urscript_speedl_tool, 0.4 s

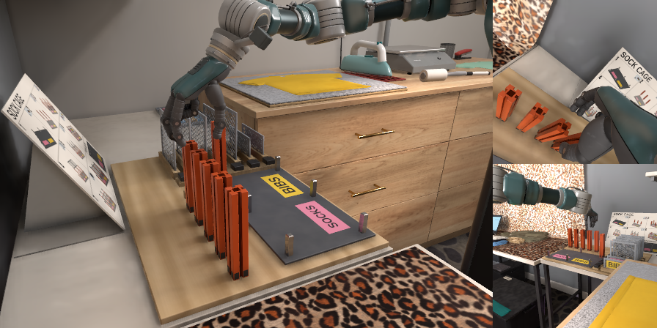R -89 206 632, 1 100 1, -91 2 -42, 54, tips 15 12 124, 23 81 126, 6 81 125, -10 41 65, -22 39 59. Base. Camera 401, 0 39 92, 100 1 0

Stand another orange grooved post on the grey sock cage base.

speedl(in_tool([0.000, 0.002, 0.004, -0.01, -0.01, 0.00]), a=5)
rq_move(112)
set_thumb([0.000, 0.000, 0.000])
set_index([0.000, 0.000, 0.000])
set_middle([0.000, 0.000, 0.000])
set_ring([0.000, -0.003, 0.002])
set_little([0.000, 0.000, 0.000])
set_base([0.000, 0.000, 0.000])
